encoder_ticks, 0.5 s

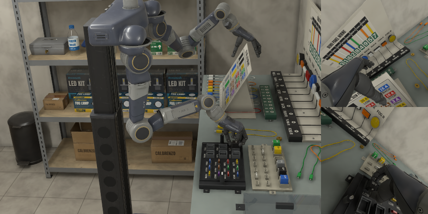R joints -28 2 0 95 -20 -62 33, 459 -63 48, 6 0 -100, 100 -2 6, 25, tips 15 26 124, 24 66 125, 5 66 125, -10 43 56, -22 42 51. L joints 56 58 -50 105 46 -97 19, 509 302 322, 0 0 -100, -100 0 0, 96, tips 15 12 123, 21 -106 124, 4 -106 125, -13 -107 122, -28 -104 102. Torso joints 730. Base. Camera 406 -1758 1035, -14 89 -43, 99 13 -5
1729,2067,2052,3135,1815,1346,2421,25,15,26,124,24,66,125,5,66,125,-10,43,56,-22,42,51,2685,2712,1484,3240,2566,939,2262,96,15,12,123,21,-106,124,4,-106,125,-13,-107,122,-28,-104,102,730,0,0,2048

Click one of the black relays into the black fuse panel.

1729,2068,2051,3151,1818,1330,2414,31,15,22,124,24,70,125,6,70,125,-10,42,56,-22,42,51,2686,2713,1486,3242,2567,937,2262,96,15,12,123,21,-106,124,4,-106,125,-13,-107,122,-28,-104,102,730,0,0,2048
